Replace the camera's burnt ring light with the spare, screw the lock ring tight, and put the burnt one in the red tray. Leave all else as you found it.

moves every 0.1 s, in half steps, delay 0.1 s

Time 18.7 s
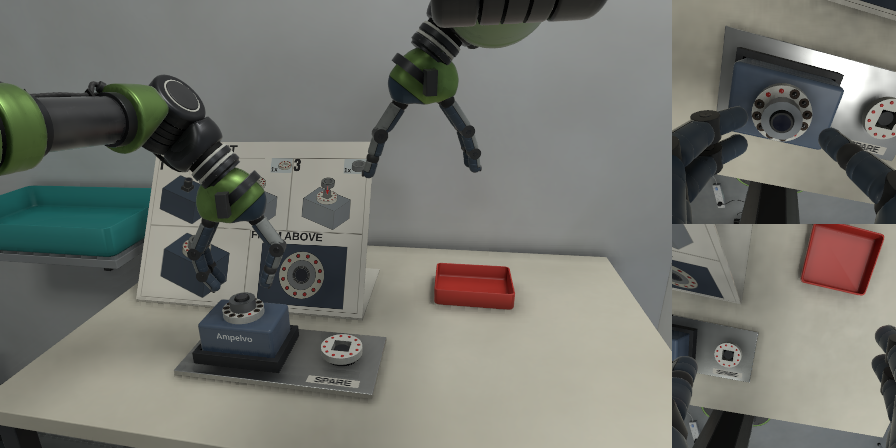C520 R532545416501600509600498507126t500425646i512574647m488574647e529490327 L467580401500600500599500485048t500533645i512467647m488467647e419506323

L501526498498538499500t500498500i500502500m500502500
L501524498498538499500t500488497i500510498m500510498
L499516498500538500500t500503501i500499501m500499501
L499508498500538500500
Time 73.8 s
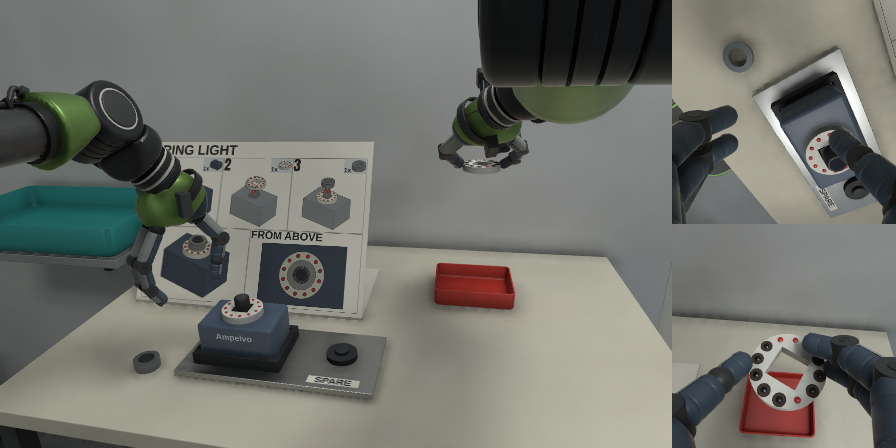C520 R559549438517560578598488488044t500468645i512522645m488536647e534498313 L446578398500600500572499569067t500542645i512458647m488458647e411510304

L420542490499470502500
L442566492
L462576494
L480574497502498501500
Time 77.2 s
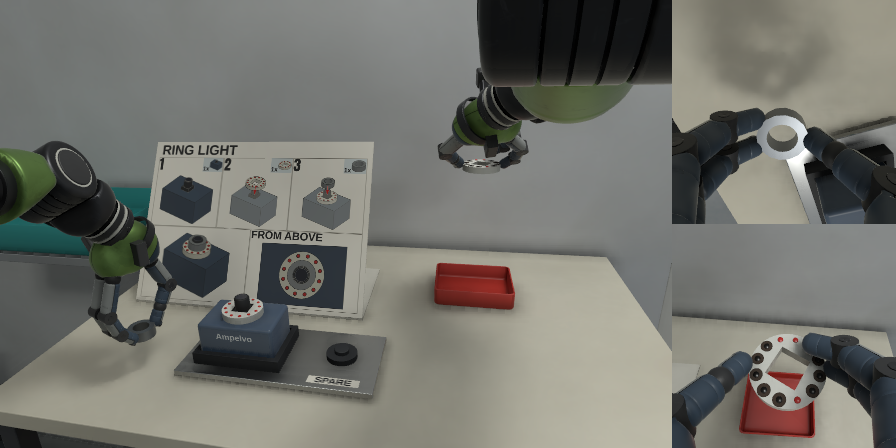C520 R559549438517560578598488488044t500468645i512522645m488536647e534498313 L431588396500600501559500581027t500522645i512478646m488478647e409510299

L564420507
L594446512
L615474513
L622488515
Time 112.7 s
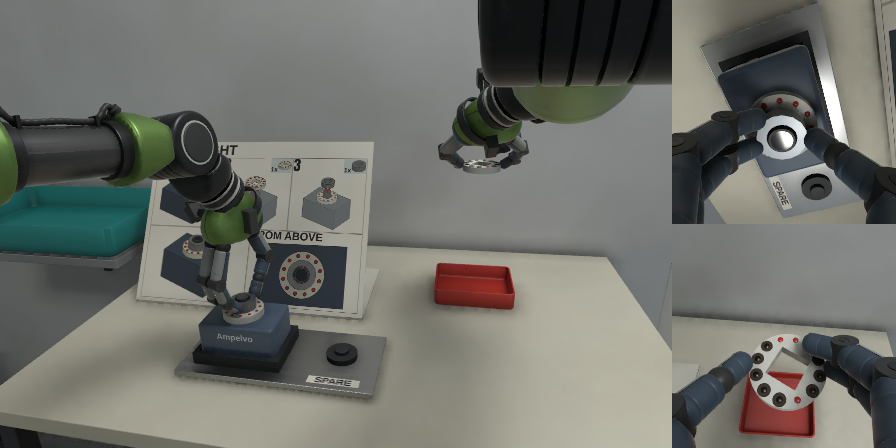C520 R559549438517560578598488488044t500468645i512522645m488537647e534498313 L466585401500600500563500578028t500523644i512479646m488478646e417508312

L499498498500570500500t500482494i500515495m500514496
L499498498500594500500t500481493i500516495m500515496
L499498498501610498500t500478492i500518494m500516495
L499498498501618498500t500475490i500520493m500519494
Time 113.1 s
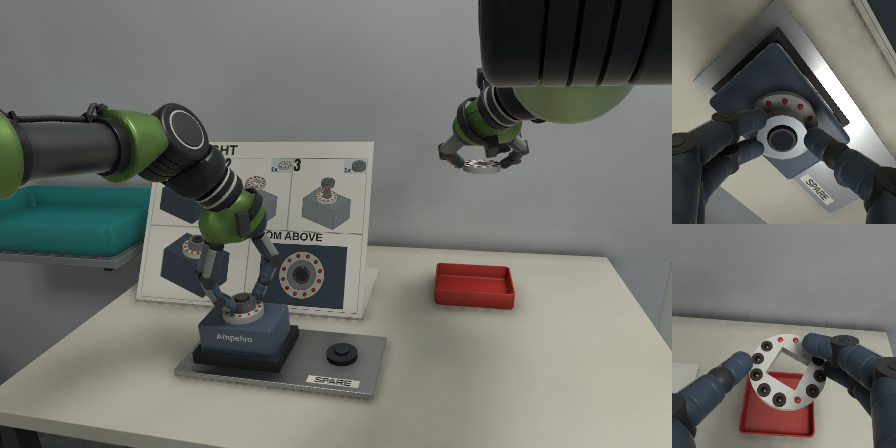C520 R559549438517560578598488488044t500468645i512522645m488537647e534498313 L466585401499600500593501537027t500523644i512479646m488479646e418507317

L499500498501622498500t500473488i500522491m500520492
L499500498498622499500
L499500498498622499500
L499500498498622499500
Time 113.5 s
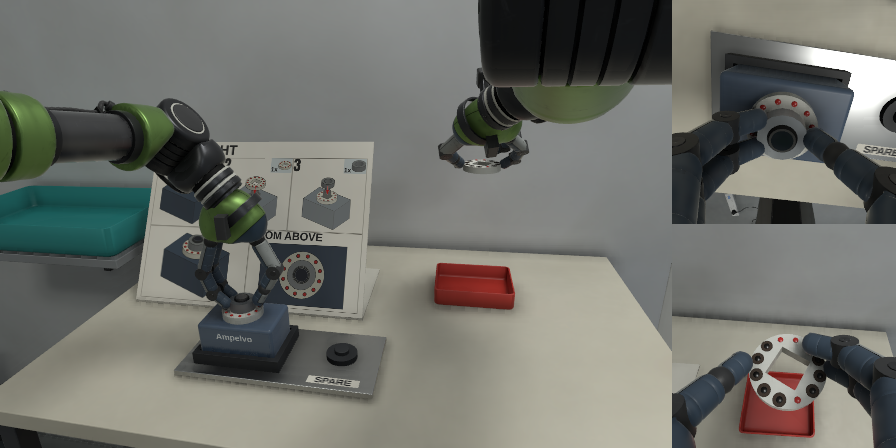C520 R559549437517560578598488487044t500468645i512522645m488537647e534498313 L467586400500600501593500464026t500523644i512480646m488479646e421503329

L497500497498614499500
L497498497498604499500
L497498497498588501500
L497498497498574501500
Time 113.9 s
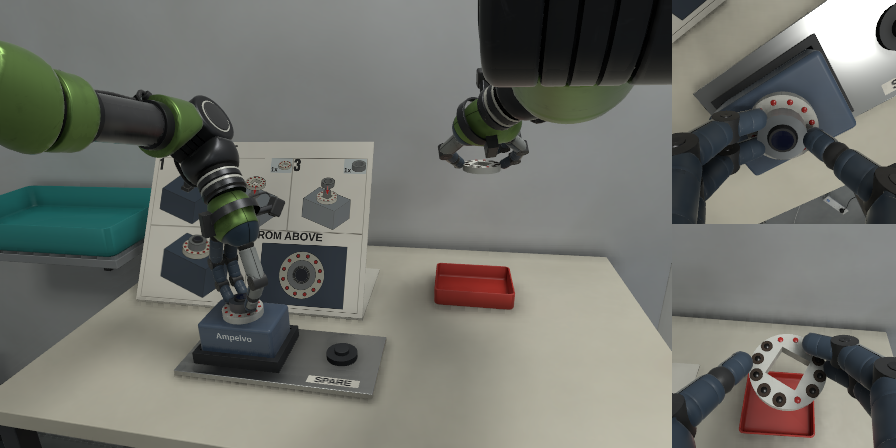C520 R559549438517560578598488488044t500468645i512522645m488537647e534498313 L467586400501600500552500414026t500523644i512479646m488480645e427498340

L497498497499564502500
L497498497499556502500
L499498498499540502500
hold
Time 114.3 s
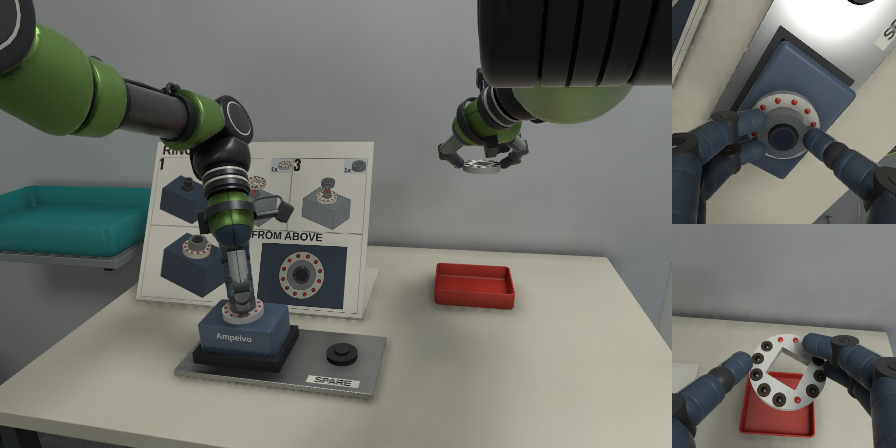C520 R559549438517560578598488488044t500468645i512522645m488537647e534499313 L466586400501600500520500402026t500522644i512479646m488481645e430494345

hold
hold
L499498498500522500500
L499498498500538500500
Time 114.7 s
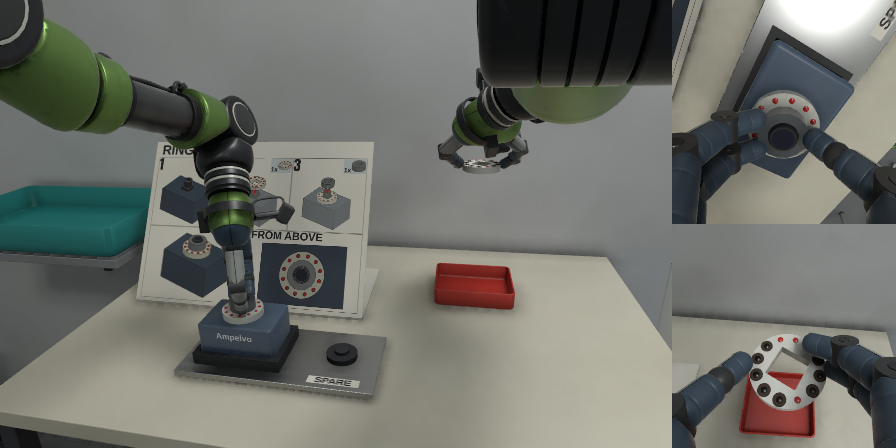C520 R559549438517560578598488488044t500468645i512522645m488537647e534499313 L466586400501600500515499401026t500522644i512479646m488481645e431493346

L499498498500536500500
hold
Li500524491m500517494
hold
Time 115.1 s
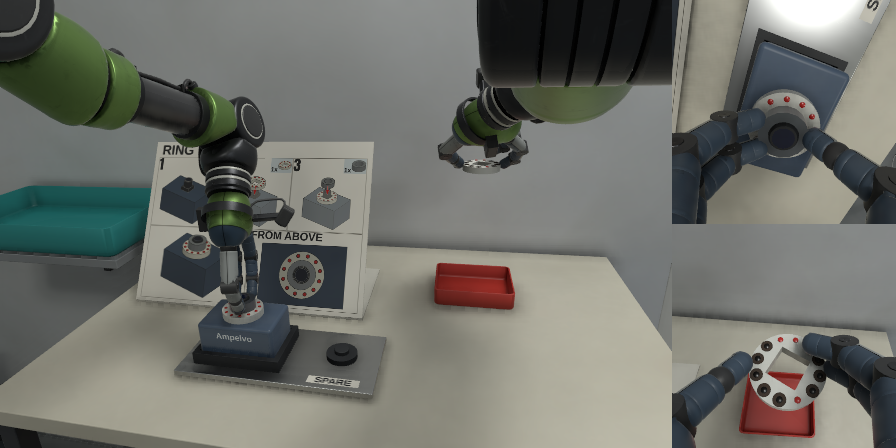C520 R559549438517560578598488488044t500468645i512522645m488537647e534499313 L466586400501600499500499400025t500522644i512478646m488481645e433492347

hold
Lt500486495i500513496m500509497
L501498498501500502500t500501500i500501500m500501500
Lt500501500i500499500m500499500
L501494498502496501500t500502500i500498500m500497500
L499478498507488491500t500503500i500497500m500496500
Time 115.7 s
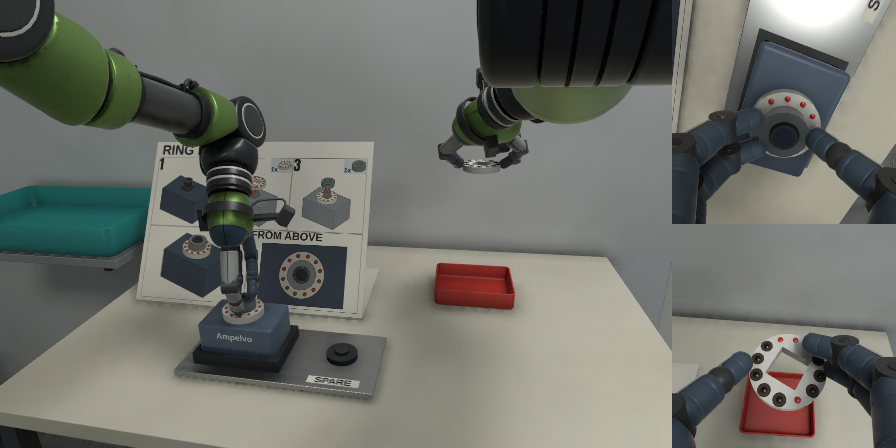C520 R559549438517560578598488488044t500468645i512522645m488537647e534499313 L466586400500600500501500400029t500525644i512477646m488480646e433492347

L497460497511478482500t500508500i500491500m500490500
L488450492517472476500t500517501i500485500m500482500
L480450490518470472500t500512501m500485501
L472462488518468472500
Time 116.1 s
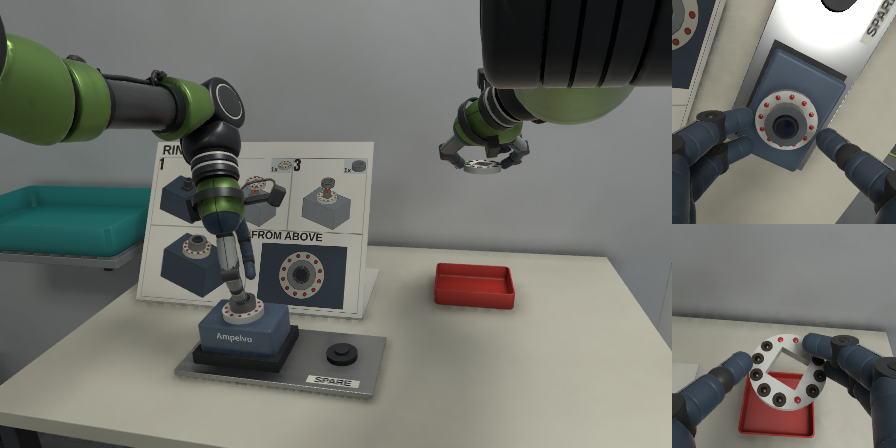C520 R559549438517560578598488488044t500468645i512522645m488537647e534499312 L466579400511599508514506401052t500536645i512467647m488467646e427499338

L470474490518466472500
L465484490518466472500
L463486490518466472500
L461486489518466472500
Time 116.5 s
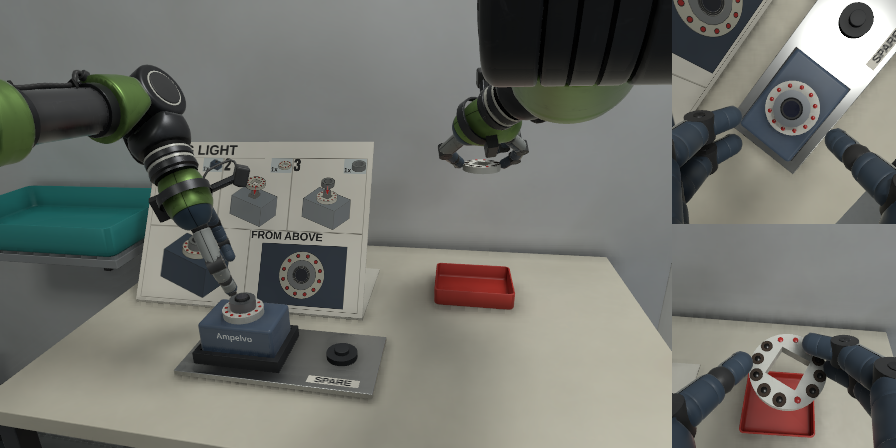C520 R559549438517560578598488488044t500468645i512522645m488537647e534498313 L460574399527593524538513408061t500539645i512461646m488461647e415507319

L462486487518466472500t500501500
L462486487518466472500
L462486487518466474500
L464486488518466474500
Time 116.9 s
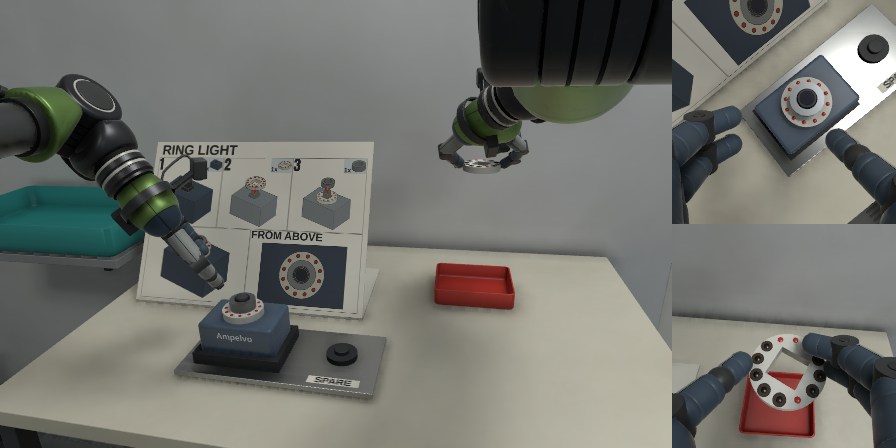C520 R559549437517560578598488488044t500468645i512522645m488537647e534498313 L454571397535585540559513420062t500540645i512461646m488461647e410509304

L464488488518466472500
L464488488518468472500
L464488488518468472500
L464486488518466474500
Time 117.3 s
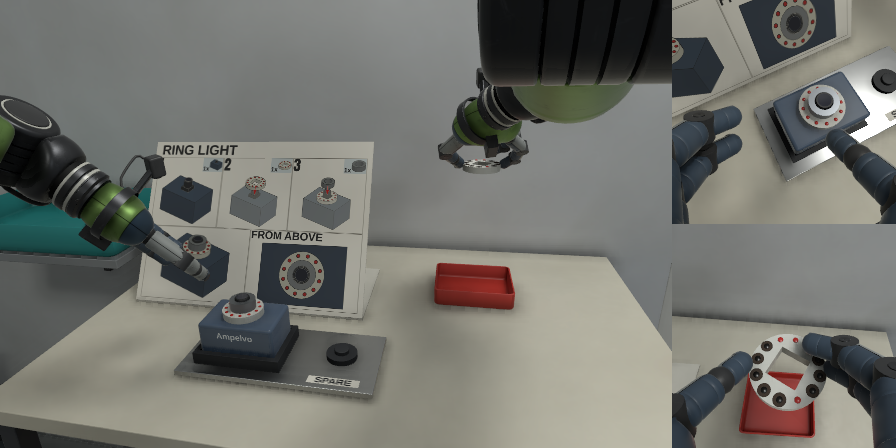C520 R559549438517560578598488488044t500468645i512522645m488537647e534498313 L447569396539573556576509435062t500540645i512461646m488461647e409510291

L464486488518466474500
L466488488518468474500
L470488490517472476500
L481492493511480484500
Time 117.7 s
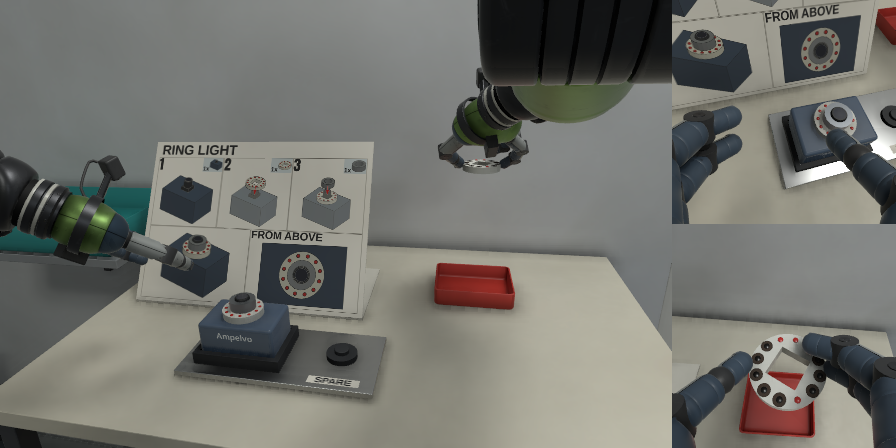C520 R559549437517560578598488488044t500468645i512522645m488537647e534498313 L441566395537560570588502452062t500540645i512461646m488461647e410508281

L490496497506490493500
hold
hold
hold
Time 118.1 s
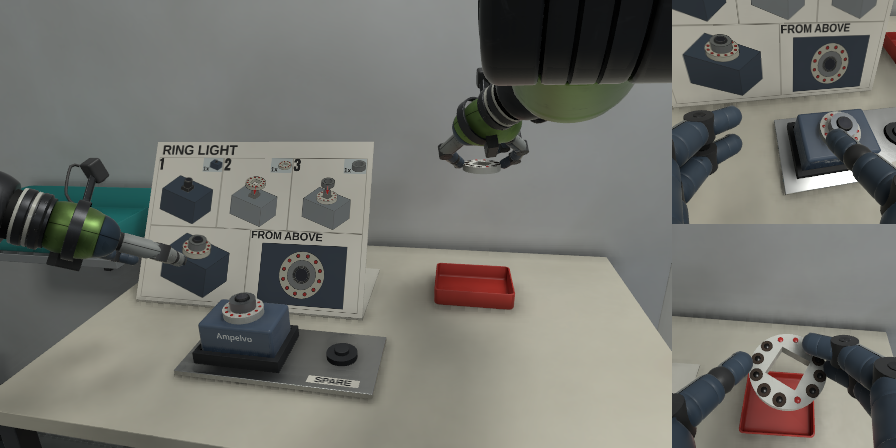C520 R559549438517560578598488488044t500468645i512522645m488537647e534498313 L440566395536557574590500456062t500540645i512461646m488461647e411508279

hold
R499500498
R499506498e499508502 Le501508498
R499512498e499514502 L499496498
R501518498e500522500 Le499520496
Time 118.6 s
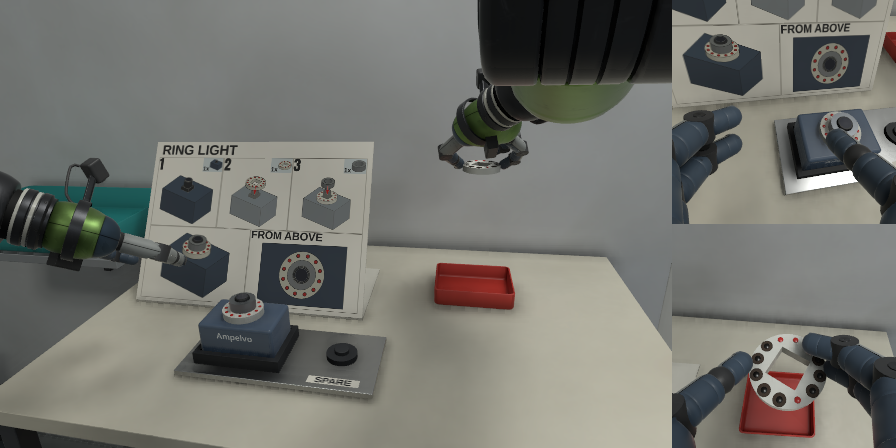C520 R559550438517560578598488487044t500468645i512522645m488537647e534500313 L440566395536557574590500456062t500540645i512461646m488461647e411509279

R501522498e500524500 Le500524494
R501528498e499530502 L501498498e500530494
R499532498e499534502 Le500534494
R499536498e499540502 Le500538492
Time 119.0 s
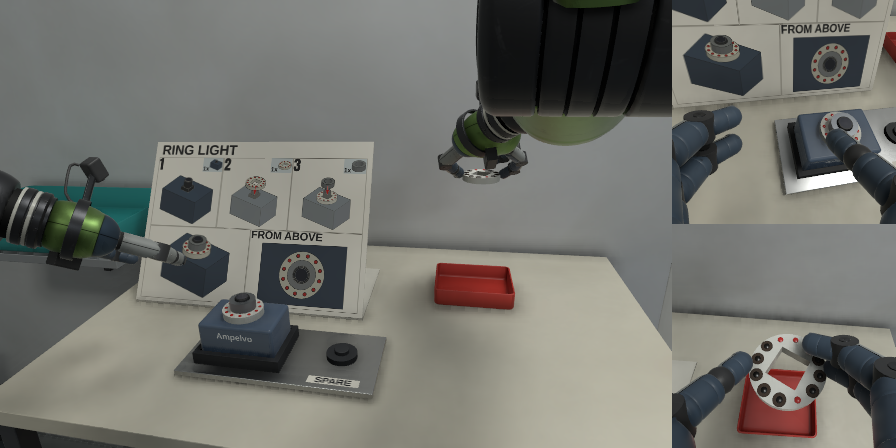C520 R559554438517560578598488487044t500468645i512522645m488537647e534503313 L440566395536558574590500456062t500540645i512461646m488461647e411512278

R499542498e499544502 Le500542494
R499546498e499548502 Le500546494
R499548498e499550502 Le502548494
R501548498e499550502 Le501550496
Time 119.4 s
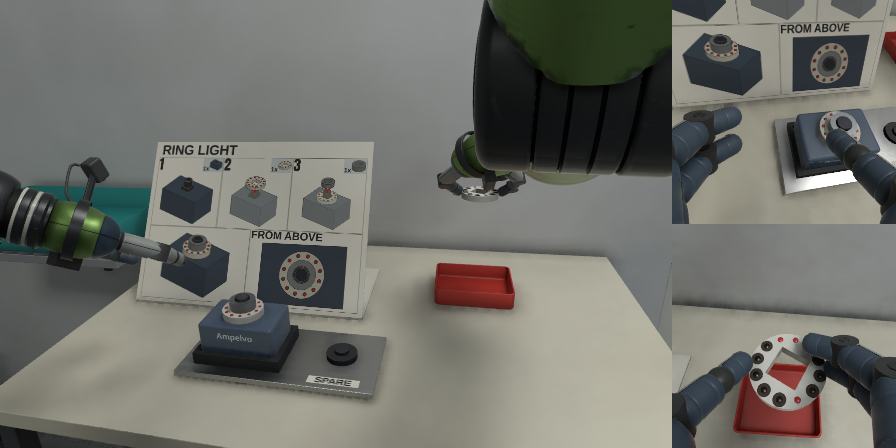C520 R559562437517560578598488488044t500468645i512522645m488537647e534513313 L440566395536558573590500456062t500540645i512461646m488461647e411522276

R501550498e499550502 Le501550498
R501550498e499550502 Le501550498
R499550498e499550502 Le500550500
R499548498e499550502 Le500550500
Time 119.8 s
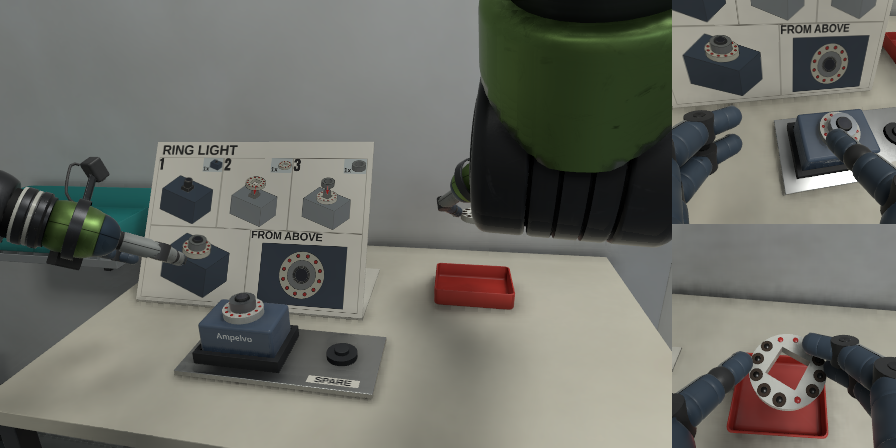C520 R559572437517560578598488487044t500468645i512522645m488537647e534522313 L440566395536558573590500456062t500540645i512461646m488461647e411531275

R499548498e499550502 Le499550502
R499544498e499550502 Le499550504
R499542498e499546502 Le499548504
R498536499e499540502 Le501542504
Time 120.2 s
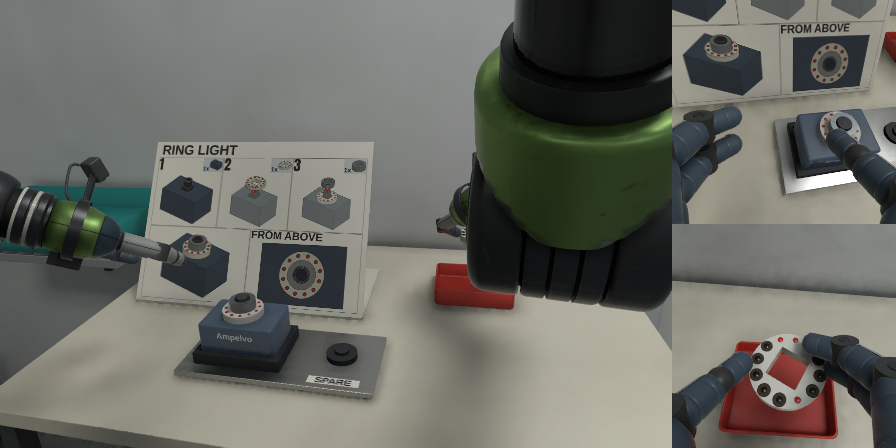C520 R559580437517560578598488488044t500468645i512522645m488537647e534529313 L440566395536558573590500456062t500540645i512461646m488461647e411538275

R500532500e499534502 Le500536506
R501526498e499528502 L499500498e500530506
R501522498e499524502 Le499526504
R499518498e499518502
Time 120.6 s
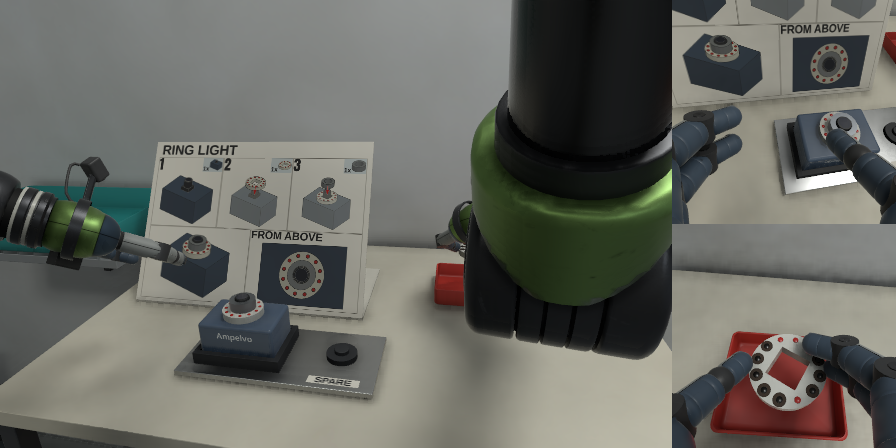C520 R559587438517560578598488487044t500468645i512522645m488537647e534537313 L440566395536558573590500456062t500540645i512461646m488461647e411546276

hold
R499504498 L500500500
hold
hold
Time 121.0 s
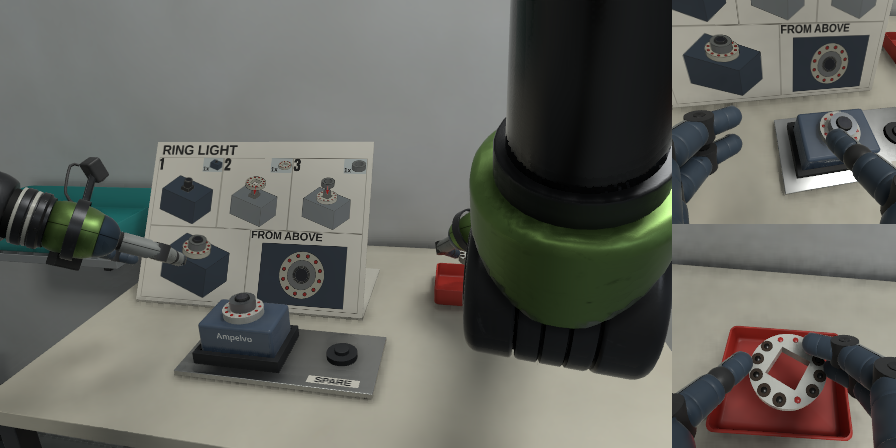C520 R559588438517560578598488488044t500468645i512522645m488537647e534538313 L440566395536558573590500456062t500540645i512461646m488461647e411547276

L499500498
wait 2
R503518513500502500500
R505536526501504498500
R505548526
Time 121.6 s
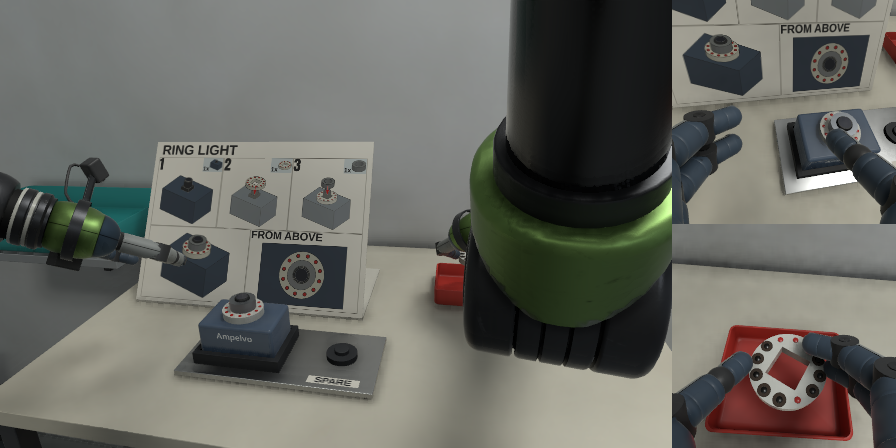C520 R559590439518560578598488487044t500468645i512522645m488537647e535537316 L440566395536557573590500456062t500540645i512461646m488461647e411547276

R504552516
R501550502
R501544498
R499534498
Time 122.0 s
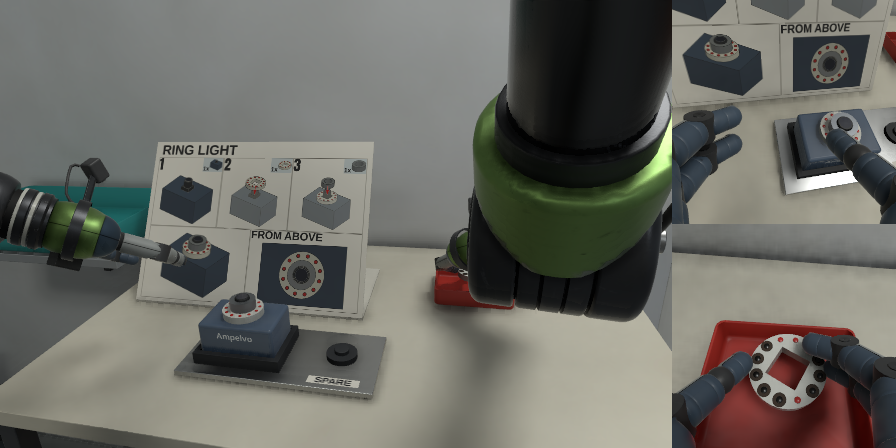C520 R560600442519560578598487486044t500468645i512522645m488537647e536533321 L440566395536558573590500456062t500540645i512461646m488461647e411547276

R499524498
R499514498
hold
hold
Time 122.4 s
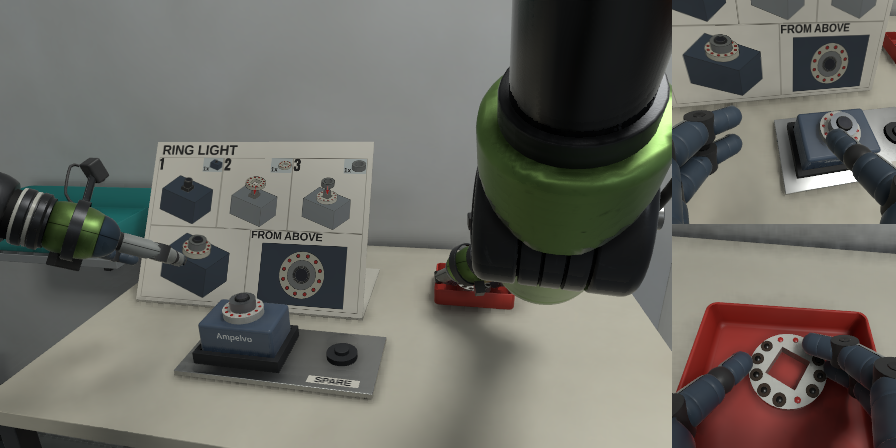C520 R560604442519560578598487486044t500468645i512522645m488537647e537531323 L440566395536558573590500456062t500540645i512461646m488461647e411547276

hold
Rt500509498m500487498
R501498498500498500500t500503500m500496500
Rt500499500i500501500m500501500
R499494498t500497500i500502500m500502500
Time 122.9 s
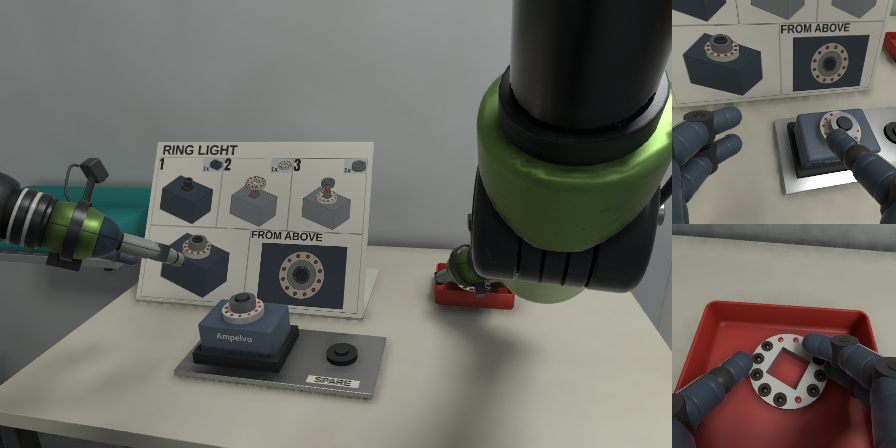C520 R560604442519560578598487486045t500467646i512522645m488538647e538531324 L440566395536557573590500456062t500540645i512461646m488461647e411547276

R497480495t500496500i500504500m500503500
R496462491t500495500i500505500m500503500
R495446486t500492500i500516501m500507500
R497436482500502500500t500494500m500504500
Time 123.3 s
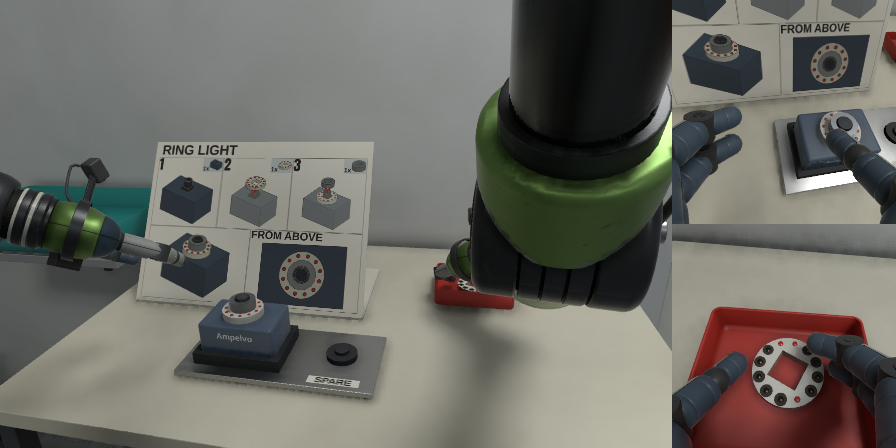C520 R559599441518560578598487487056t500462646i512528645m488542647e536534319 L440566395536558573590500456062t500540645i512461646m488461647e411547276

R493432471i500512501m500500499
R490430460i500506501m500497500
R488428447
R486426440i500502500
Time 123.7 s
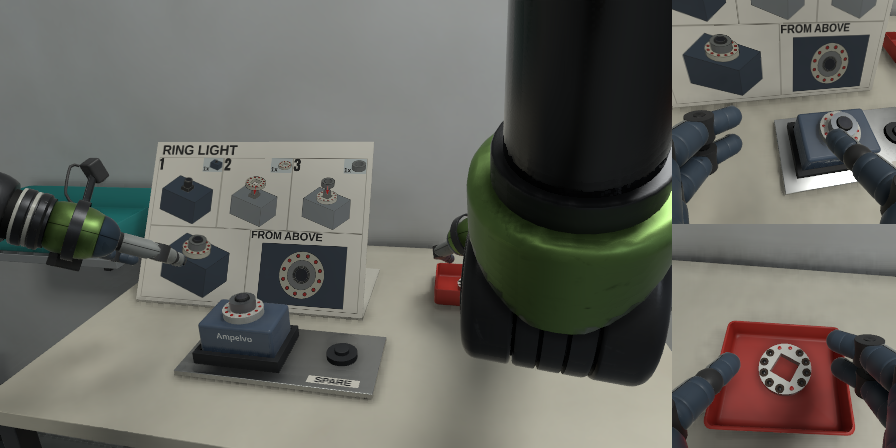C520 R558587434519560577598487486065t500458646i512540647m488542647e532540309 L440566395536558573590500456062t500540645i512461646m488461647e411547276

R488436445i500501500
R491452458
R494472478
R496488491
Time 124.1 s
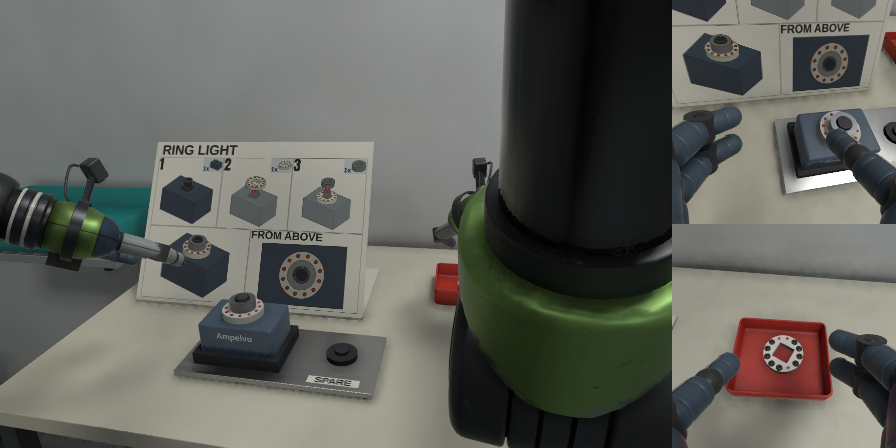C520 R556578427519560577598487486065t500458646i512541647m488541647e529544302 L440566394536557574590500456062t500540645i512461646m488461647e411547276

hold
hold
hold
hold
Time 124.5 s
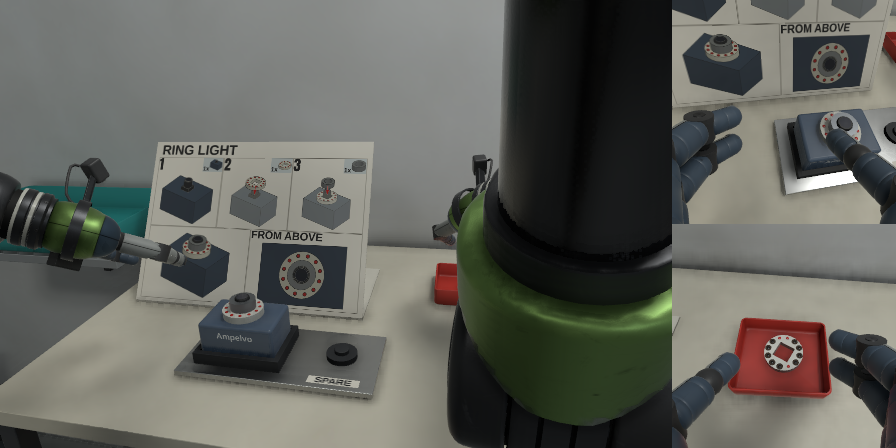C520 R556577426519560577598487486065t500458646i512541647m488541647e529544301 L440566395536558573590500456062t500540645i512461646m488461647e411547276

hold
hold
R501498498
hold
